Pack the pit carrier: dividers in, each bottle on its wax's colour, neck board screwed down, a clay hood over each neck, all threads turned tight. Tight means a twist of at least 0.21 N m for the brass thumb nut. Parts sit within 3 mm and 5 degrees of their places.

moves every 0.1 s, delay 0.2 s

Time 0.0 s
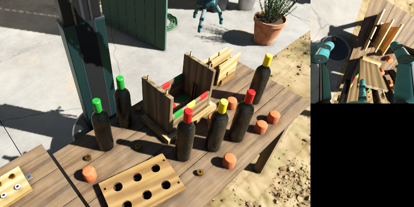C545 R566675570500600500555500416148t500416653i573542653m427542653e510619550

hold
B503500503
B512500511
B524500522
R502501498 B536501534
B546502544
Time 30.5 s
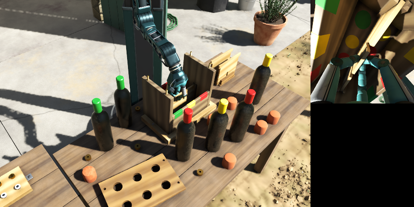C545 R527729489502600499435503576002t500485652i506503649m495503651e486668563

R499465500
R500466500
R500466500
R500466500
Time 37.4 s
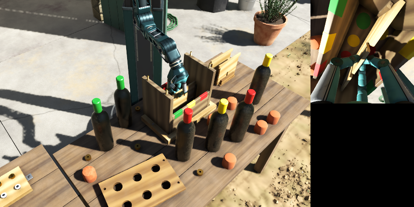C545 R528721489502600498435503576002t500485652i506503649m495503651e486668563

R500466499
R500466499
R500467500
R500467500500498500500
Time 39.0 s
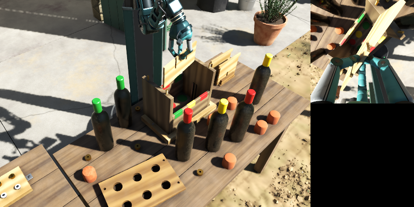C545 R527667489502600498420503561002t500485652i506503649m495503651e495660540

hold
R500508499502500500500
R500517498
R500527499502502500500
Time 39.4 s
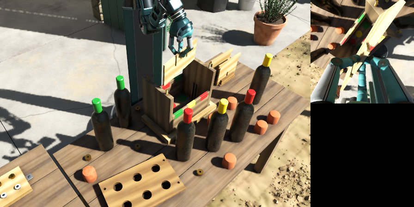C545 R527667489502600499421502561002t500485652i506503649m495503651e495660540

R500535500501505500500
R500541501500508500500
R500544501499510500500
R500544501499510500500
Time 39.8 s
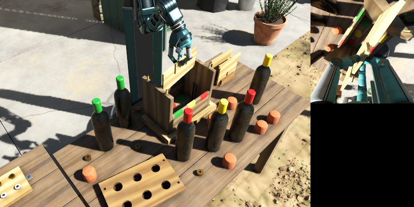C545 R527681489502600501425501566002t500485652i506503649m495503651e492663548

R500542501500509500500
R500534500500506500500
R500526500499504500500
R500519500
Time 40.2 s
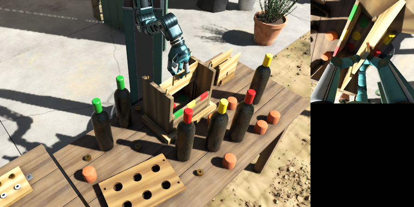C545 R527698489502600501433500575002t500485652i506503649m495503651e489666557

R500516500
R500513500
R500511500
R500506500
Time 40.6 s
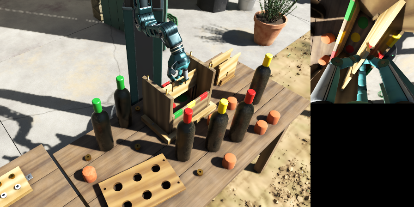C545 R527706489502600500435501576002t500485652i506503649m495503651e488667559

hold
hold
R500508500
R500517500
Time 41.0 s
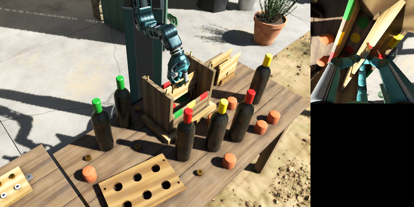C545 R528707489502600500435501576002t500485652i506503649m495503651e487667560

R500526500
R500531500
R500533500
R500531500
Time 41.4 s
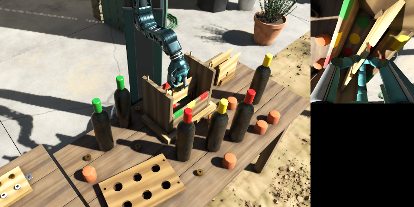C545 R528717489502600501435501576002t500485652i506503649m495503651e487667561

R500524500
R500517500
R500511500
R500508500
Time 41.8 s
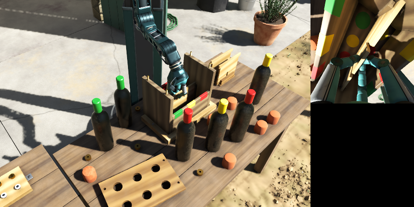C545 R527728489502600500435501576002t500485652i506503649m495503651e487667562

R500504500
hold
R500500500
hold
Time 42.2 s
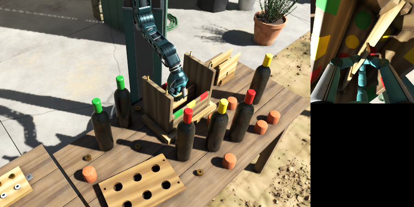C545 R528730489502600500435501576002t500485652i506503649m495503651e487667562

Rt500519489i481489485m521488483
Rt500507497i493496496m508495495
Rt500499500i501500500m499500500
Rt500499500
Rt500499500i501501500m499501500
R500500499t500499499i502501499m499501499
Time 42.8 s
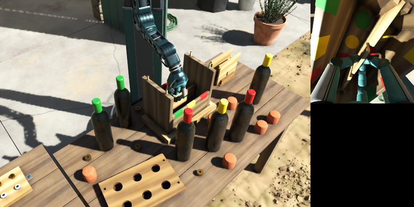C545 R527730489502600500435501576006t500482653i507504650m493504652e487667562

Rt500495499i506504500m494504499
Rt500491499i512507501m486508500
Rt500493500i514508503m485509501
Rt500498500i508505502m490506501
Rt500502500m497502501
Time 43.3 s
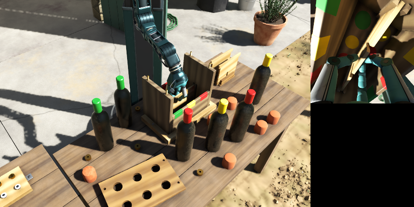C545 R527730489502600500435501576022t500476652i515508650m485509651e487667562

Ri500500501m501499501
R500498500
R500490500
R500480500t500498500i501501500m499501500
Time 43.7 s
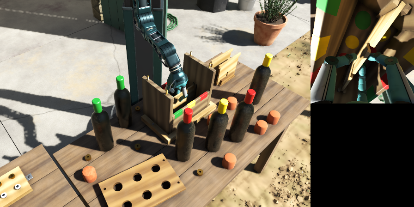C545 R527730489502600500435501576031t500476652i521512652m479512652e487667562

R500472501
R501468501501498500500
R506467502501494500500
R511467503500489501500
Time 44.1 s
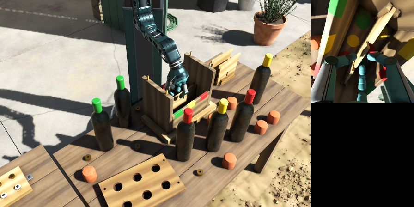C545 R527721489502600500434501576033t500475652i521512652m479512653e487667562

R515468506500485502500
R517468507500482502500
R518469509500481502500
R517470510499480502500
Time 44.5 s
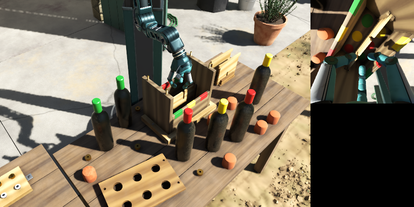C545 R532707491500600500422500563034t500474652i522512652m478513653e489666558

R516472512499480502500
R516473513499481501500
R517474515498481501500
R518474517498481501500
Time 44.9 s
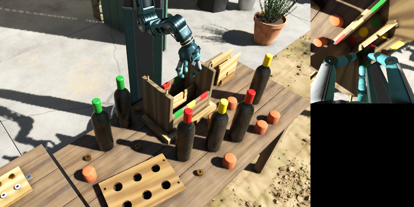C545 R539695495498600498408498538034t500474652i522512652m478513653e494665554

R520477521499482500500
R522482524500483500500
R526490527500483500500
R529496528501483500500
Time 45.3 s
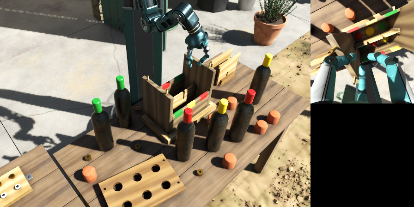C545 R547685503498600495401499512034t500474652i522512652m478513653e498663552

R531503528502482501500
R532508527501481501500
R530511526501481501500
R528512525501481501500
